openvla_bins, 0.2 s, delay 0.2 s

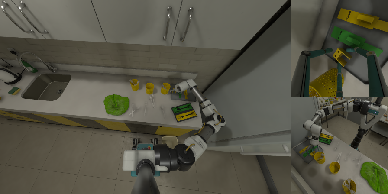R 349 -89 1156, 6 1 100, -18 98 0, 56, tips 0 -35 199, 30 17 199, -29 17 199. Base. Camera 1005, -1 -48 -88

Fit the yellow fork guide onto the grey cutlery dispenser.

128 128 128 128 128 128 81 128 128 128 128 128 128 128 128 128 128 128 128
